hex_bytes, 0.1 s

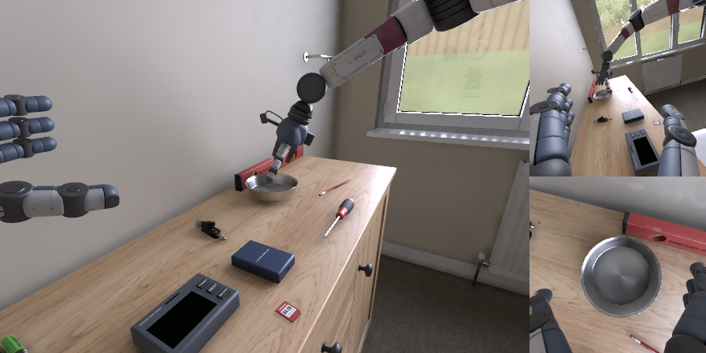R 23 243 725, -40 91 8, 20 1 98, 126, tips 0 -98 129, 23 98 131, 0 98 131, -23 98 131. L -189 64 244, 64 7 77, 72 29 -63, 126, tips 0 76 145, 23 -74 147, 0 -74 147, -23 -74 147. Camera 326, -1 34 94, 100 2 0

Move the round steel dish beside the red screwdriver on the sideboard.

800800800800800800000800800800800800800800800800800800800800800800800800800000800800800800800800800800800800800800
